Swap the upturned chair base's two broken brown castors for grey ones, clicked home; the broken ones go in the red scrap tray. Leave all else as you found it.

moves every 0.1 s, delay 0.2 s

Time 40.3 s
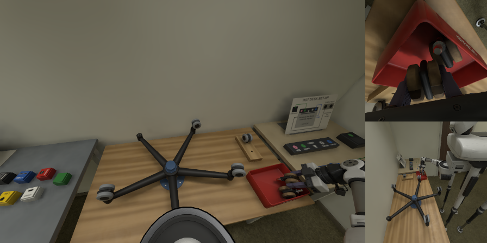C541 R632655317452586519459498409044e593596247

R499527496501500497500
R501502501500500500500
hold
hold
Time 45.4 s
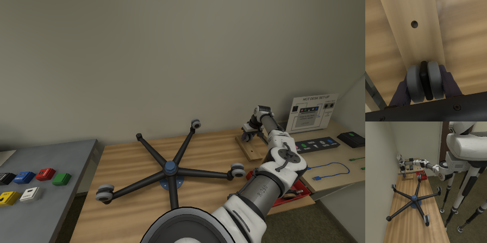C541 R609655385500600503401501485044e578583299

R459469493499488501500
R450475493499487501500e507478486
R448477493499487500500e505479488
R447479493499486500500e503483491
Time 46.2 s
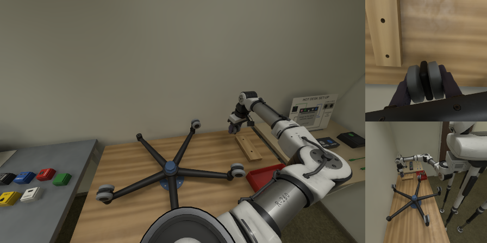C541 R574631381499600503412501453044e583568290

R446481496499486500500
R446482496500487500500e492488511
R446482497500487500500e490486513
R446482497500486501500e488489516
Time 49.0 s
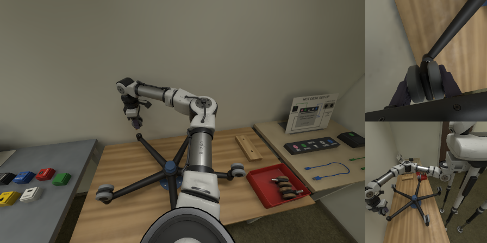C541 R439619380499600500514500401044e518562337

R502511499
R502522499
R502527499
R501522500
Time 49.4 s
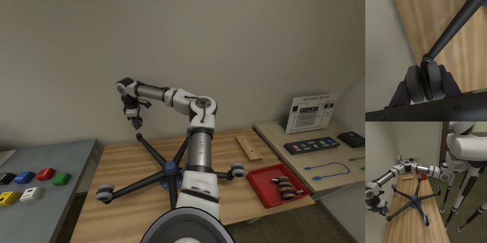C541 R439621380500600500513500401044e519564337

R500518500e502506500
R500514500
R500508500
hold
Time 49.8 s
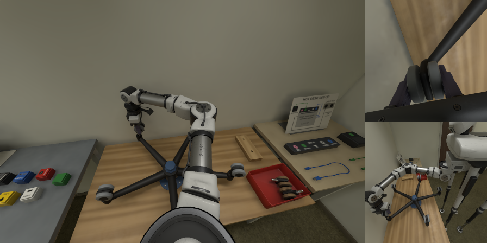C541 R440630380500600500513500401044e519568337

hold
hold
R500505500
R500510500
R500513500
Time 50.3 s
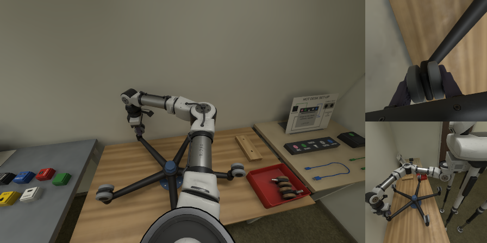C541 R440632380499600500513500401044e519569337

R500511500
R501511500
R501512500
R501513500
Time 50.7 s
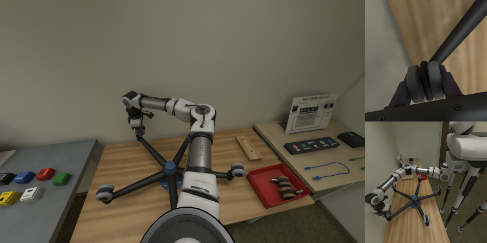C541 R439635380499600500513500401044e519571338

hold
hold
R501505500
R501499500
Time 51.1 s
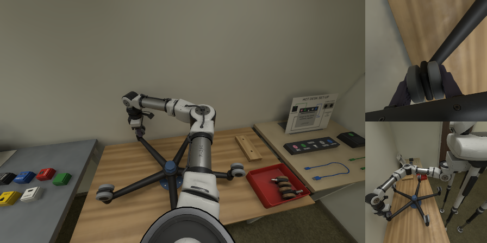C541 R439635381499600500513500401044e519571338

R501497500
hold
hold
R501497500500500499514
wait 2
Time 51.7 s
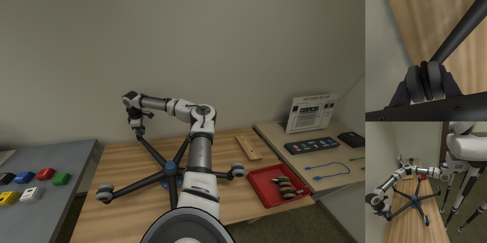C541 R440635380499600500513500401044e520571337

hold
hold
hold
R500496500500500500521
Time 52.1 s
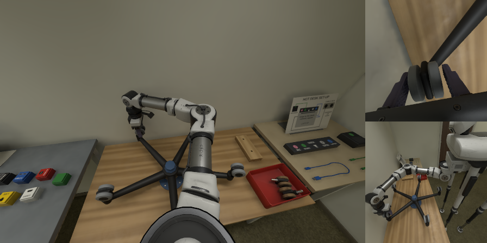C541 R440634380500600500513500401058e520570338

R500486499e500490499
R500474498e501484498
R500463496e501479497
R502458490e504478496
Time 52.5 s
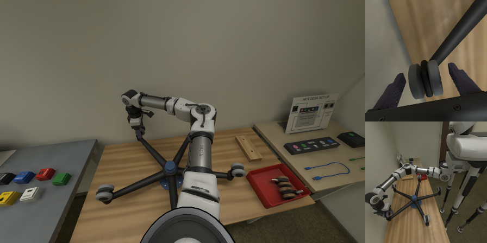C541 R440631380500600500513500401079e520567337

R504458481e509478494
R505461474e514479492
R505464470e513480492
R505470471e512482492
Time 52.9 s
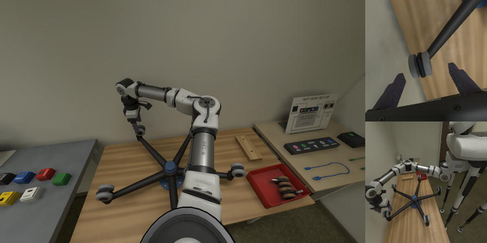C541 R441614375499600500513500401079e523558335

R505479476
R504488484
hold
hold
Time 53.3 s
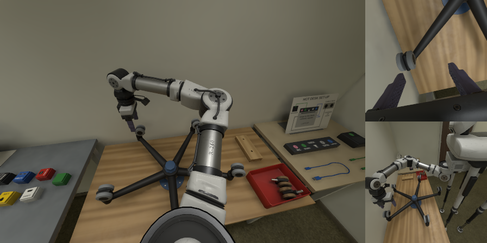C541 R443602364499600500513501401079e528552332

hold
hold
hold
hold
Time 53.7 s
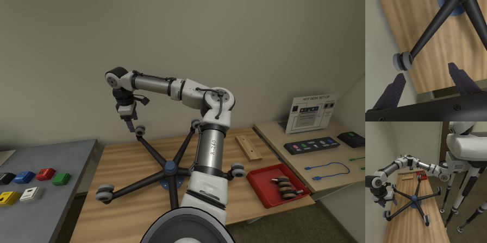C541 R443602363499600500513500401079e528552332

hold
hold
hold
hold
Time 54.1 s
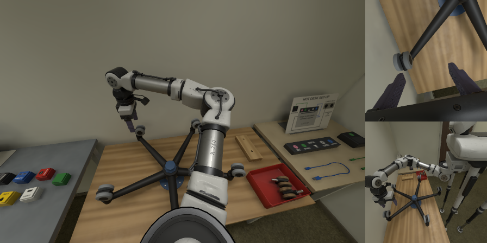C541 R443602363499600500513500401079e528552332

hold
hold
hold
hold
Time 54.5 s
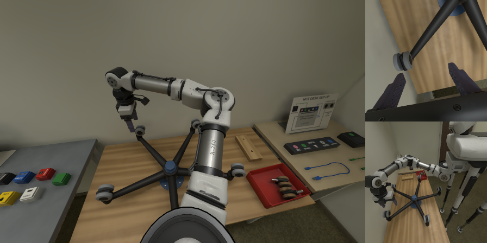C541 R443602363499600500513500401079e528552332

done
